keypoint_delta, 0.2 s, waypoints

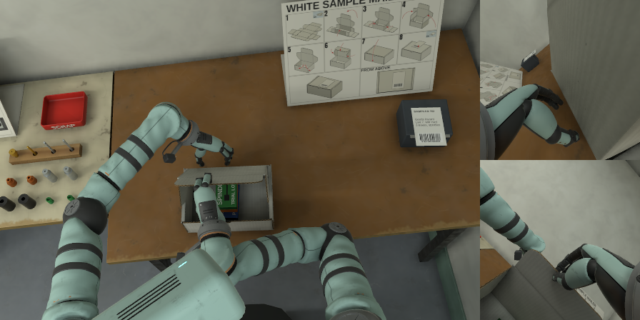R -160 927 383, -10 71 70, -11 -71 70, 0, tips 12 39 102, 15 49 104, 1 47 105. L -168 1112 528, -2 99 -16, -100 -4 -9, 53, tips 13 -6 104, 18 -72 105, 4 -72 105. Base. Camera 1189, -8 90 43, 100 9 0

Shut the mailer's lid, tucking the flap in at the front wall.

R500500500500501500500501500t504527483i501479489m503486493 L500504498496501501505501502t500501500i500500500m500501500 B500500500
